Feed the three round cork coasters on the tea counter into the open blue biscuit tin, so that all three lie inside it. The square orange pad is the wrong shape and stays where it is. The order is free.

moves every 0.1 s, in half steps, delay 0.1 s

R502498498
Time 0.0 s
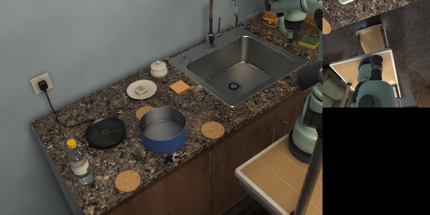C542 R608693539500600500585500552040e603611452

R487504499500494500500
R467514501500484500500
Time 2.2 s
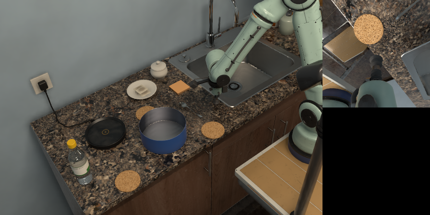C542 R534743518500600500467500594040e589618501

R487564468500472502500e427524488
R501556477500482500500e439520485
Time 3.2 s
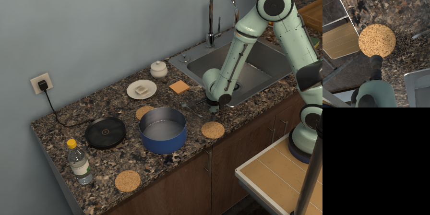C542 R533756513499600500453499588040e576623498

hold
R502502500502500500460
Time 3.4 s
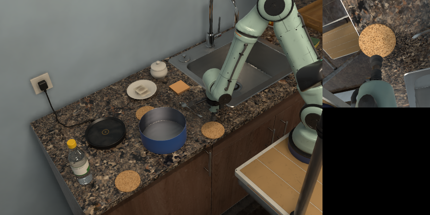C542 R533756513499600500453499588040e576622498

R502526500e467514491
R502550498500500500500e439528483
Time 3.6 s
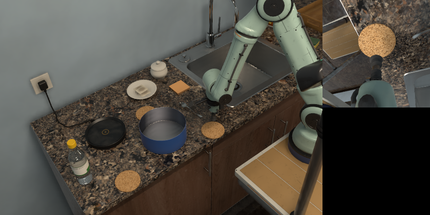C542 R533760513499600501453499588040e573624498

R500562498e423538477
R500562498e422544475
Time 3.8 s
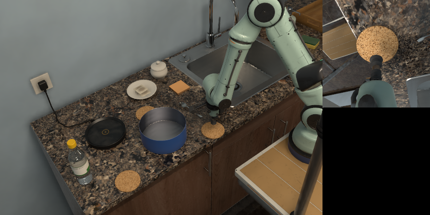C542 R533767513499600500453499588000e565628495

R502550500e440538479
R502532500e460526485
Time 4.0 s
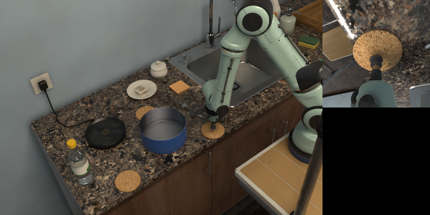C542 R533772513499600501453499588000e558632493

R502514498
R502500498
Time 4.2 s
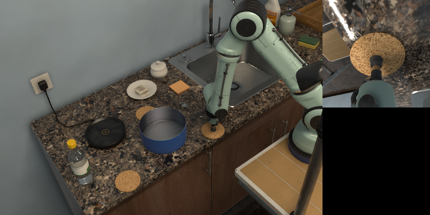C542 R533773513499600501453499588000e556634493

R502484498
R498464498e529476493
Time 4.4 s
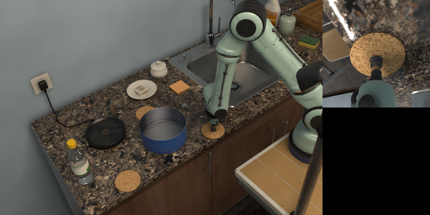C542 R533772513499600501453499588000e557633492

R494436499500498500500e546462485
R485416497500496500500e560454476
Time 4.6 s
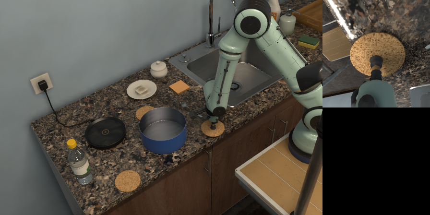C542 R532765513499600501452498588000e562629491

R472410496
R456414496500498498500
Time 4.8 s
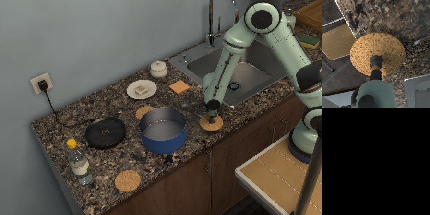C542 R529756512498600501451498587000e568624488

R439424495500496498500
R424436493
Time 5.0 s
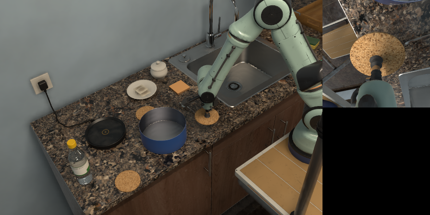C542 R523747512499600501450499586000e572621487

R414454491500498500500
R408472490500496500500
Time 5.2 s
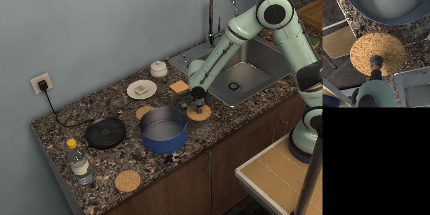C542 R510741511499600501449499586000e571622486

R404488493500496500500
R402500492
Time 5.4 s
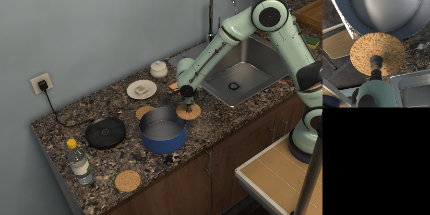C542 R502740511500600501448499585000e566625487

R404512491500496500500
R412522492e442548513
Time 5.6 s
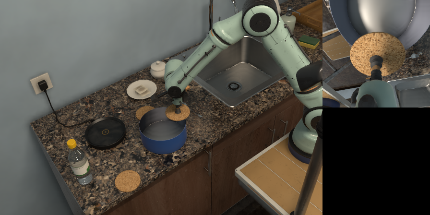C542 R491741510500600500447500585000e559630488

R431528493500498502500
R452526497500498502500
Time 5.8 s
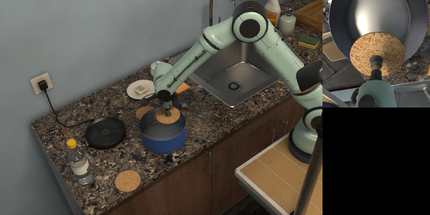C542 R483745510500600500446500584000e553635489

R477514497
R496504499
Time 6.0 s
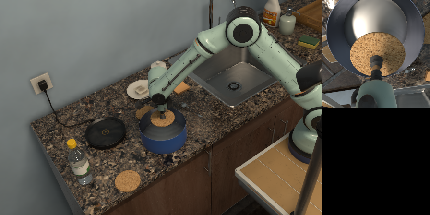C542 R480747509500600501445499584000e550637489

R502500500
hold
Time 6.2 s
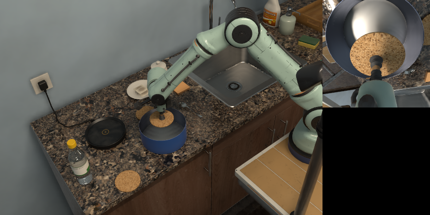C542 R480747509499600501445499584000e550637489

R502502500
R502524498
R502550498
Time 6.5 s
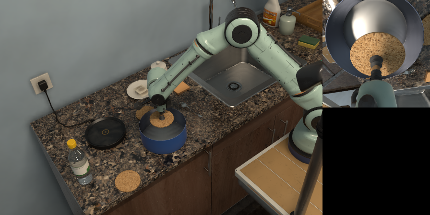C542 R480748509499600501446499584000e549639489

R502568498
R503578497
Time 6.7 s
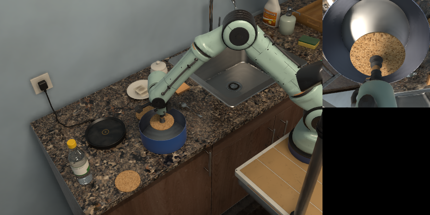C542 R480755509500600501446499584000e545642490

R501572496
R502556498
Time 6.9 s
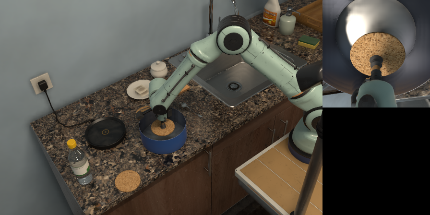C542 R480764509500600500446500584000e541647490

R502540500
R502526500e490516509
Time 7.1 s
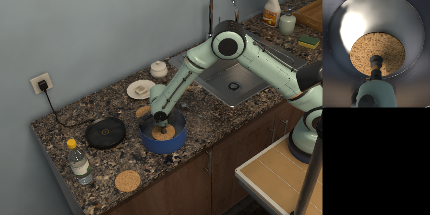C542 R480770509500600501446499584000e539650490

R502512498
hold
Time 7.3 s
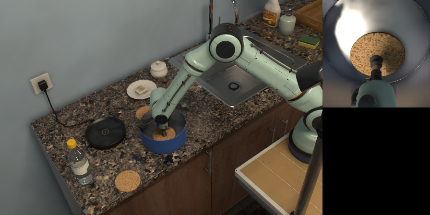C542 R480772509500600501445499584000e539650491

hold
R500498500500500500530
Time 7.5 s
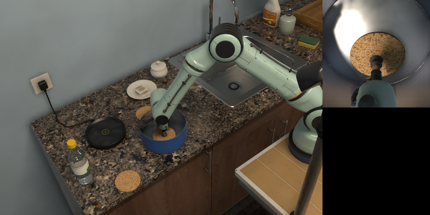C542 R480772509499600501445499584000e539650491

hold
R502496500
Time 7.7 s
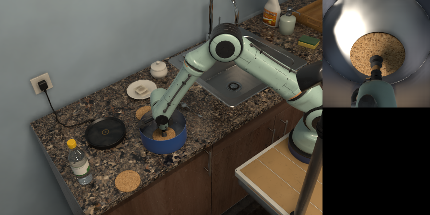C542 R480772509500600500445499584000e539651491

R502492500
R502480500
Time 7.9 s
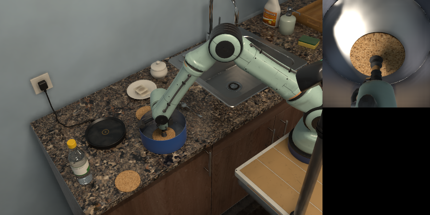C542 R480772509500600500445499584040e539650491

R500464502
R496440509500498502500
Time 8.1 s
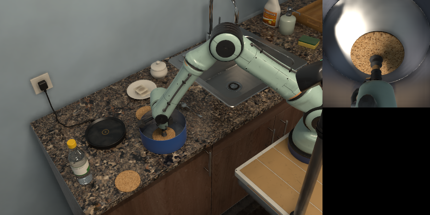C542 R480769509500600501445499584040e541648491

R490420521501496504500
R482414537
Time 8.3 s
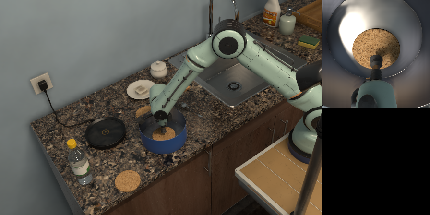C542 R479759512498600501444498583040e544644491

R471420554502496502500
R463440572502496502500
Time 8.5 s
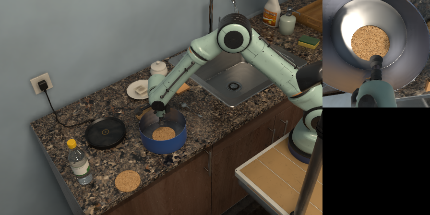C542 R477753516497600501444498583040e547642494

R458464584501496504500e495526550
R455492590501496504500e482544555
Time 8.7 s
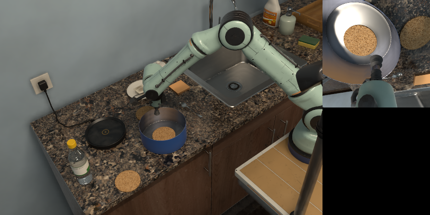C542 R471747527496600502442496581040e546645499

R457516588502496502500e473560551
R460544575502496502500
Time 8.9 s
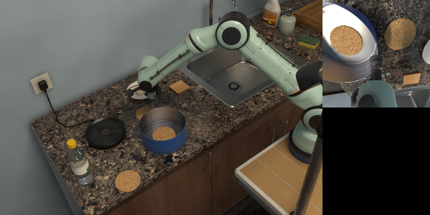C542 R467747535496600502441496581040e543651505

R469562561501496504500
R482566539501498504500
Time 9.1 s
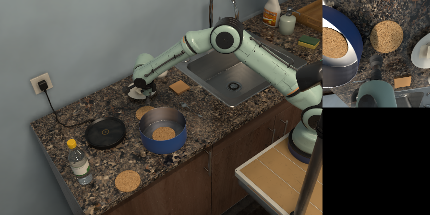C542 R462755544495600502440495580040e540659509

R494554518
R499530504502500502500
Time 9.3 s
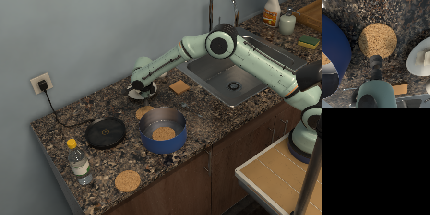C542 R461761546494600503439495579040e538664511

hold
R502498498
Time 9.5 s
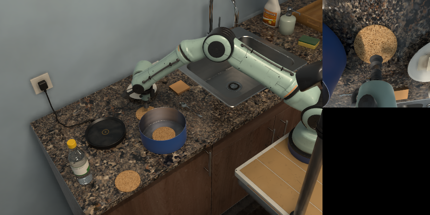C542 R461763547494600503439494579040e537665511

hold
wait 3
R501496496
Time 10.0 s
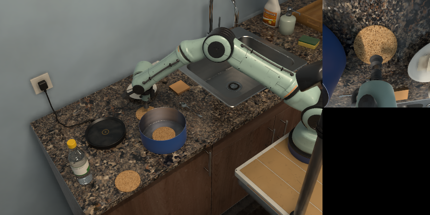C542 R461763547494600503439494579040e537665511

hold
hold
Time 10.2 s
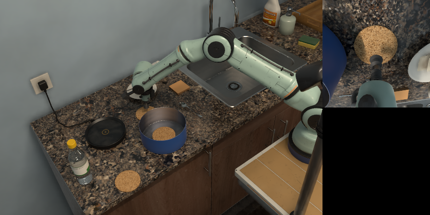C542 R461763546494600503439494579040e537665510

hold
R502514500500500500460
R502532500
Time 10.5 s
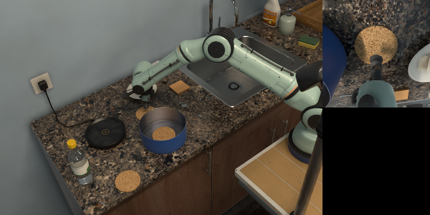C542 R461764546494600503439494579040e537666511

R502538498
R502534498
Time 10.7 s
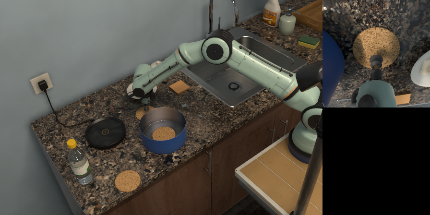C542 R461770546494600503439494579000e535668511

R502526500500500502500
R502518500
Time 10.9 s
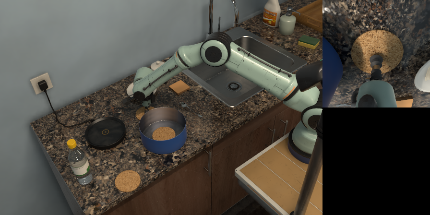C542 R461773546493600504439493579000e535670511

R502506500
R502502500
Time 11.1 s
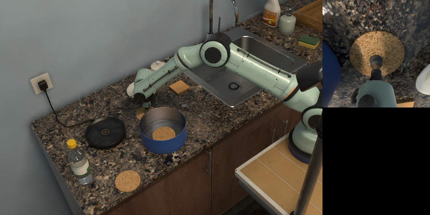C542 R461773546493600504439493579000e534670511

R502488500
R502468500
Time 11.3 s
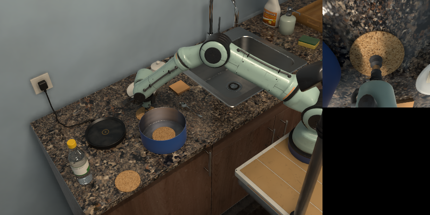C542 R461772546494600503439493579000e535670511

R502438500500498500500
R502418498500496498500e525458500
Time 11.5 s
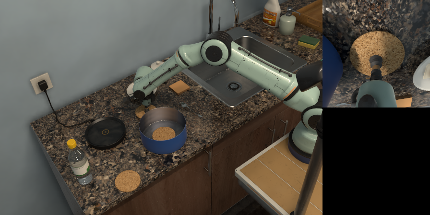C542 R461766546493600503439493579000e536666510

R503406495
R508404488500498498500
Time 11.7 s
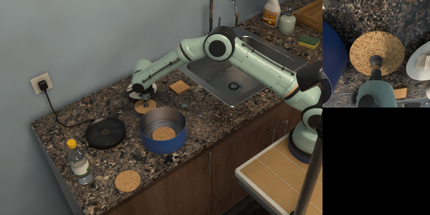C542 R461756546494600503438494578000e539661510

R516412472500496498500
R526424453500496498500
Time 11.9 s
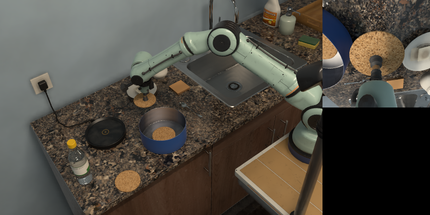C542 R463744542494600503437494577000e543655508

R536446434
R543468420500496498500
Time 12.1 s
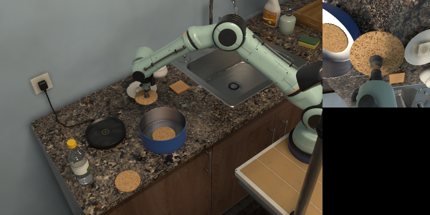C542 R466740536495600503436494577000e546647503

R546490415e531450464
R546506415498498498500
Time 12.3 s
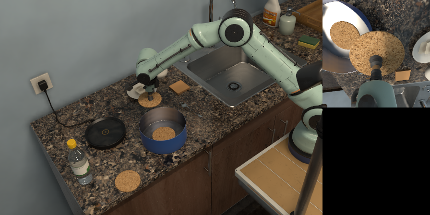C542 R471739527495600503435495576000e550641499

R545520420498496498500
R542526423
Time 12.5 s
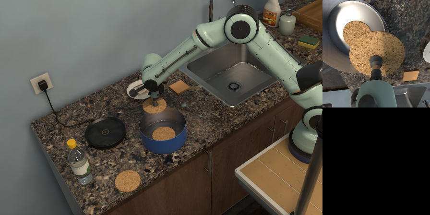C542 R476741518496600502434496575000e552638495

R532530441500498498500
R522530460
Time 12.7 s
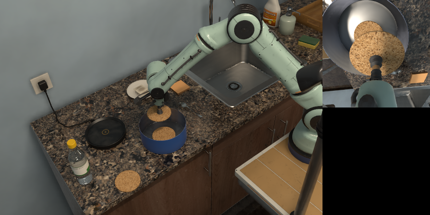C542 R480745510496600502433496574000e552636491

R512518479
hold
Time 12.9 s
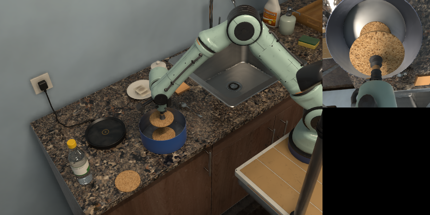C542 R481747509497600502433497574000e552636490

hold
hold
hold
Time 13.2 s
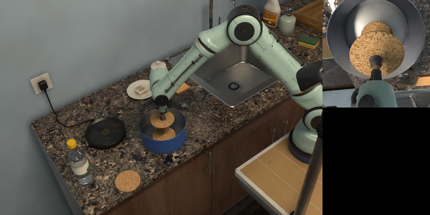C542 R481747509497600501433497574000e552636490

hold
hold
R500500500
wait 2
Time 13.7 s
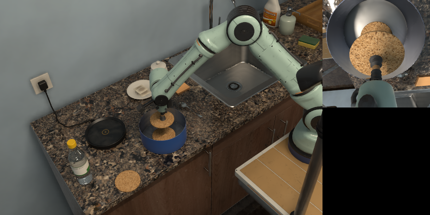C542 R480747509497600501433497574000e552636490

hold
R502522498
R502550498
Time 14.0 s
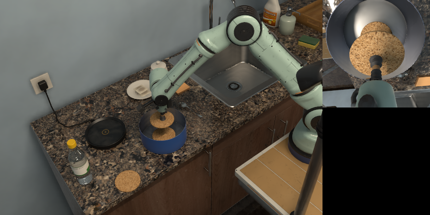C542 R480748509496600501433496574000e551637490

R502568500
R502572500
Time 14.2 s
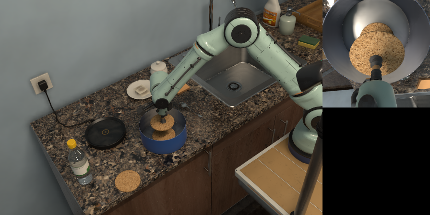C542 R481755509497600501433497574000e547641491

R502564500
R502552500e477530505
